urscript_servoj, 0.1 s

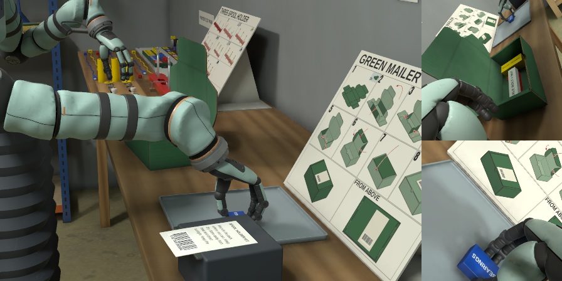R joints 18 58 -24 85 64 -53 30, 497 -426 22, 0 0 -100, 100 4 0, 26, tips 13 20 105, 17 58 106, 3 58 105. L joints 1 43 -8 141 81 -92 22, 319 192 149, 9 -5 -99, -65 76 -10, 40, tips 13 -13 104, 18 -65 105, 4 -66 105. Torso joints 349. Base. Camera 284 -1376 446, 16 94 -29, 99 -17 0
servoj([0.3139, 1.0036, -0.4177, 1.4810, 1.1215, -0.9325, 0.5189]) # right
rq_move(174) # right
set_thumb([0.013, 0.020, 0.105]) # right
set_index([0.017, 0.058, 0.106]) # right
set_middle([0.003, 0.058, 0.105]) # right
servoj([0.0219, 0.7571, -0.1319, 2.4682, 1.4184, -1.6127, 0.3811]) # left
rq_move(128) # left
set_thumb([0.013, -0.013, 0.104]) # left
set_index([0.018, -0.065, 0.105]) # left
set_middle([0.004, -0.066, 0.105]) # left
set_torso([0.349])
set_base([0.000, 0.000, 0.0000])

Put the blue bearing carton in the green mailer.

servoj([0.3188, 1.0489, -0.4011, 1.5380, 1.1619, -0.9851, 0.5600]) # right
rq_move(220) # right
set_thumb([0.013, 0.032, 0.102]) # right
set_index([0.018, 0.049, 0.104]) # right
set_middle([0.004, 0.054, 0.104]) # right
set_thumb([0.013, -0.012, 0.104]) # left
set_index([0.017, -0.065, 0.105]) # left
